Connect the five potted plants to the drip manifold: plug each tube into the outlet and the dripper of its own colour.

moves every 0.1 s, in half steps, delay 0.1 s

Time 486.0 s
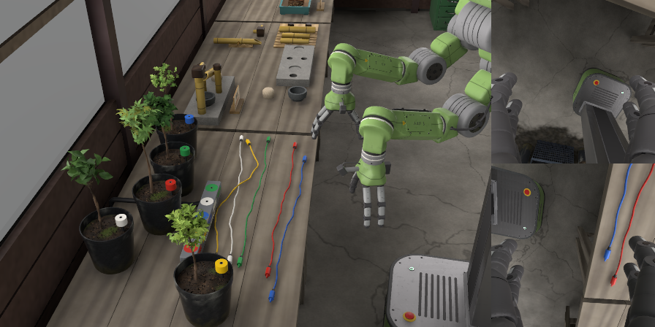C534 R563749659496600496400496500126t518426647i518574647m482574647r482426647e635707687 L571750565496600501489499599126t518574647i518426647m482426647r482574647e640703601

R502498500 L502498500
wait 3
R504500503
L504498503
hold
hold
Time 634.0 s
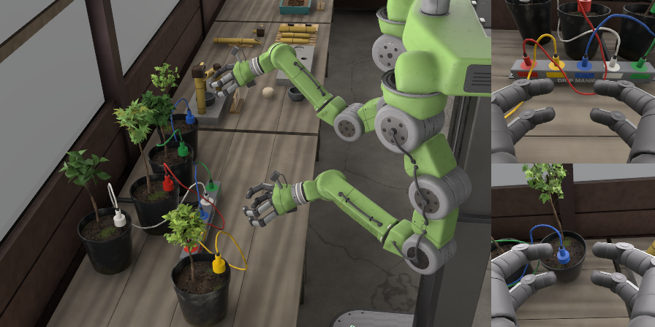C534 R464720692411544513515503599040t518472631i518528630m482528630r482472630e573732646 L490760579410540515517500599040t518528631i518472631m482472631r482528631e599742513

hold
hold
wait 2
L502496500
hold
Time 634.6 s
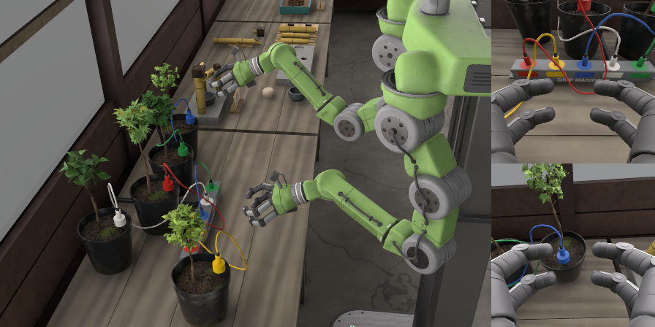C534 R464720693411544513515503599040t518472631i518528630m482528630r482472630e573732646 L490760579410540515516500599040t518528631i518472631m482472631r482528631e599742513

hold
hold
hold
hold
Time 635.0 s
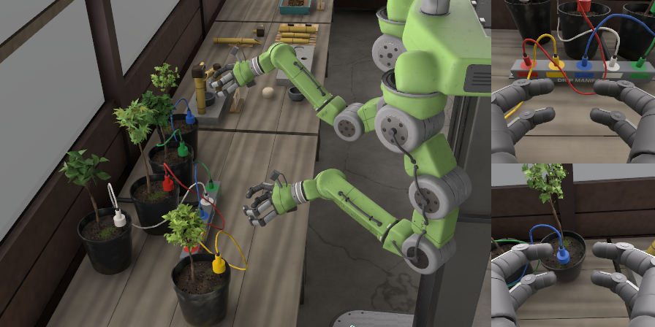C534 R464720693411544513515503599040t518472631i518528630m482528630r482472630e573732646 L490760579410540515516500599040t518528631i518472631m482472631r482528631e599742513

hold
hold
hold
hold
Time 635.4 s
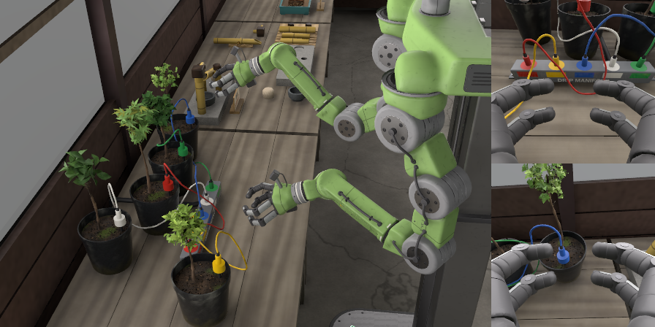C534 R464720693411544513515503599040t518472631i518528630m482528630r482472630e573732646 L490760579410540515516500599040t518528631i518472631m482472631r482528631e599742513

done
